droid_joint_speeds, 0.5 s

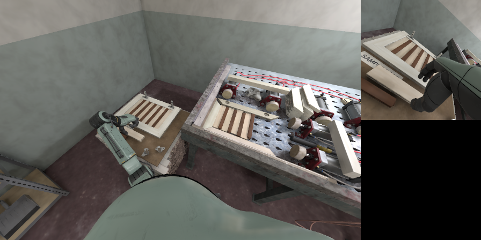R joints -28 30 94 -36 -106 55, 662 184 809, 0 0 -100, 74 -68 0, 65, tips 20 14 149, 31 98 150, 8 98 150, -14 48 79. Torso joints 503. Base. Head -15 50. Camera 105 -20 1479, 62 -17 -77, -26 -97 0

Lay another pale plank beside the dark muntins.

[0.00, -0.04, -0.05, 0.01, 0.07, 0.05, 0.44, 0.000, 0.000, 0.000, 0.000, 0.000, 0.000, 0.000, 0.000, 0.000, 0.000, 0.000, 0.000, 0.000, 0.000, 0.000, 0.000, 0.00, 0.00]
